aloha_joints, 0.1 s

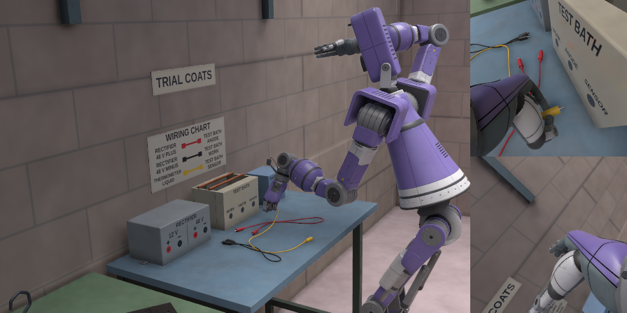R joints 35 142 47 135 -97 56 -1, 389 -89 681, 77 61 -16, 61 -79 -6, 96, tips 15 -12 123, 21 106 124, 4 106 125, -13 107 122. L joints 41 -1 -15 93 -18 -102 111, 519 141 38, 32 -31 -90, 5 -94 34, 2, tips 19 -34 106, 18 -57 107, 6 -46 62, -10 -43 55. Torso joints 466. Base. Camera -605 1983 784, 56 -80 -23, -83 -56 -5
[0.707, -0.020, -0.269, 1.618, -0.313, -1.786, 1.943, 0.02, 0.019, -0.034, 0.106, 0.018, -0.057, 0.107, 0.006, -0.046, 0.062, -0.010, -0.043, 0.055, 0.616, 2.477, 0.813, 2.351, -1.691, 0.981, -0.026, 1.00, 0.015, -0.012, 0.123, 0.021, 0.106, 0.124, 0.004, 0.106, 0.125, -0.013, 0.107, 0.122, 0.466, 0.000, 0.000, 0.000]

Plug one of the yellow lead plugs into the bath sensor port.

[0.706, -0.019, -0.269, 1.620, -0.313, -1.786, 1.943, 0.00, 0.020, -0.042, 0.103, 0.020, -0.050, 0.104, 0.006, -0.045, 0.062, -0.010, -0.042, 0.056, 0.616, 2.477, 0.813, 2.351, -1.690, 0.981, -0.026, 1.00, 0.015, -0.012, 0.123, 0.021, 0.106, 0.124, 0.004, 0.106, 0.125, -0.013, 0.107, 0.122, 0.466, 0.000, 0.000, 0.000]
